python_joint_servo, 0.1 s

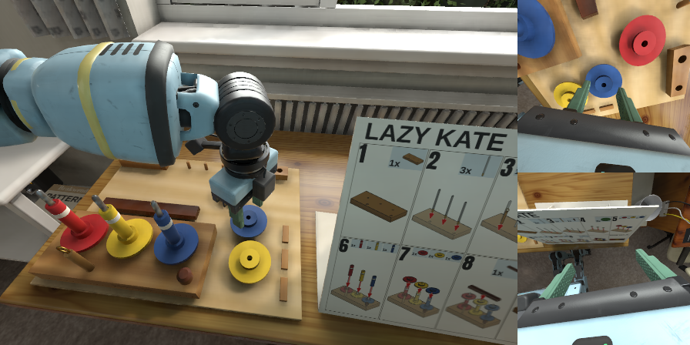R joints 49 115 28 110 -49 115 -147, 320 -418 342, 0 0 -100, 0 -100 0, 110. L joints 140 14 -101 100 102 -80 134, 477 4 61, 0 0 -100, 78 -63 0, 48. Torso joints 248. Base. Head -3 46. Camera 241 -4 408, 69 -3 -72, -5 -100 0
right.servo_j([0.860, 2.011, 0.487, 1.921, -0.847, 2.013, -2.559])
right.gripper.move(0.110)
left.servo_j([2.441, 0.241, -1.764, 1.737, 1.773, -1.402, 2.347])
left.gripper.move(0.048)
torso.move(0.248)
base.move(0.000, 0.000, 0.000)
head.move(-0.049, 0.807)

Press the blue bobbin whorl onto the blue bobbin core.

left.servo_j([2.436, 0.240, -1.768, 1.738, 1.768, -1.398, 2.349])
